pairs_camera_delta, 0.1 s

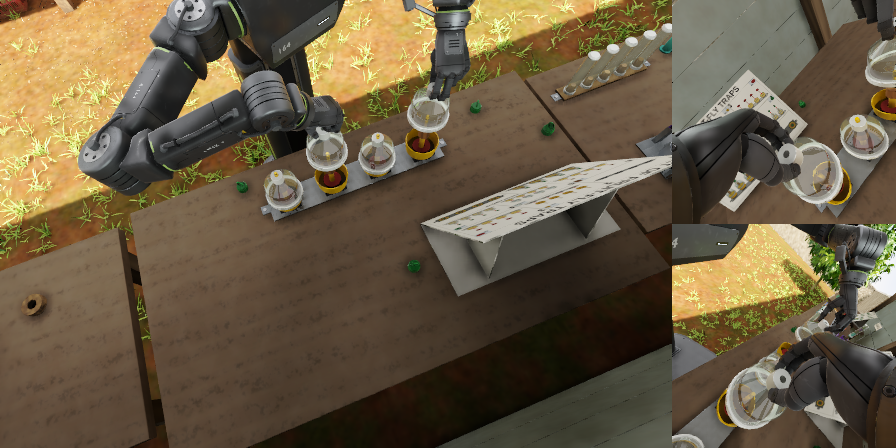R -26 -193 734, 4 32 95, 81 -57 16, 20, tips 12 21 104, 20 54 105, 5 54 105, -8 36 47, -18 35 43. L 206 -280 748, 0 38 92, -10 -92 38, 21, tips 13 -21 104, 21 -55 105, 5 -54 105, -9 -36 47, -18 -35 43. Base. Camera 841, -8 -38 -92

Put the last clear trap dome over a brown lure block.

R: position x=+4 y=+15 z=+41 rotation rx=-0.3 ry=+0.2 rz=-0.1 grip=-15 thumb thumb_x=+0 thumb_y=+9 thumb_z=-2 index index_x=-1 index_y=-4 index_z=-1 middle middle_x=+0 middle_y=-6 middle_z=-2 ring ring_x=+0 ring_y=+0 ring_z=+0 little little_x=+0 little_y=+0 little_z=+0 | L: position x=+5 y=+16 z=+42 rotation rx=+0.3 ry=+0.4 rz=-0.2 grip=-15 thumb thumb_x=+1 thumb_y=-9 thumb_z=-2 index index_x=-1 index_y=+5 index_z=-1 middle middle_x=+0 middle_y=+4 middle_z=-2 ring ring_x=+0 ring_y=+0 ring_z=+0 little little_x=+0 little_y=+0 little_z=+0 | base forward=+0 left=+0 turn_left=+0.0
